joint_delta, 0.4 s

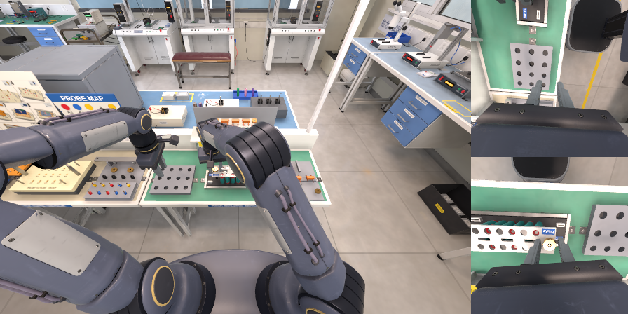R joints -52 61 -30 74 11 61 20, 487 88 94, 0 0 -100, -12 99 0, 34. L joints 12 14 13 104 -25 65 102, 418 273 186, 0 0 -100, -100 0 0, 30. Torso joints 537. Base. Head 0 50. Camera 50 2 697, 64 0 -77, 0 -100 0

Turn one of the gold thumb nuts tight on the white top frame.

R566474625499371495047500 L500500500500500500500500 B500500500
